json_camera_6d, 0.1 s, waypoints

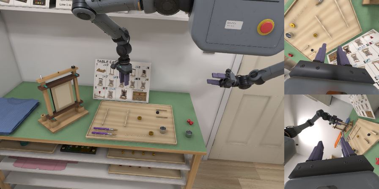R 417 -96 1126, -99 -11 -10, -14 47 87, 56. L -111 -78 1164, -4 85 52, -66 -42 63, 36. Base. Camera 1593, 5 -85 -52
{"right": {"position": [0.417, -0.096, 1.126], "rotation": [0.047, -0.875, 0.481, -0.142, 0.471, 0.871], "gripper": 0.056}, "left": {"position": [-0.111, -0.078, 1.164], "rotation": [-0.753, 0.317, -0.577, -0.657, -0.421, 0.625], "gripper": 0.036}, "base": [0.000, 0.000, 0.000]}

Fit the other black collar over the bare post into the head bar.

{"right": {"position": [0.417, -0.096, 1.126], "rotation": [0.047, -0.876, 0.481, -0.142, 0.470, 0.871], "gripper": 0.056}, "left": {"position": [-0.026, -0.028, 1.199], "rotation": [-0.750, 0.319, -0.579, -0.660, -0.420, 0.623], "gripper": 0.036}, "base": [0.000, 0.000, 0.000]}
